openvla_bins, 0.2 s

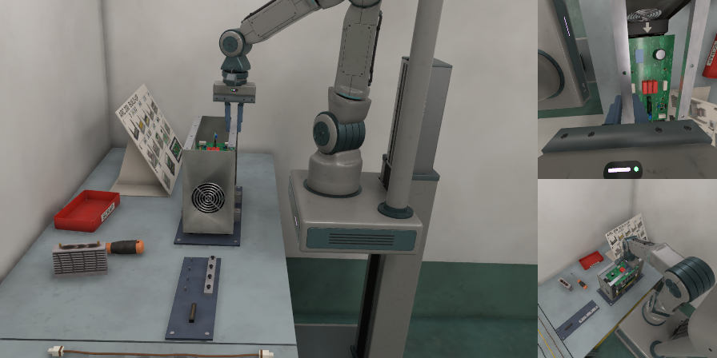R -97 -142 1331, -6 93 37, -100 -4 -6, 18. Base. Camera 639, 6 -92 -38

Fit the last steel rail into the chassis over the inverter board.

128 129 128 128 128 128 31 128 128 128
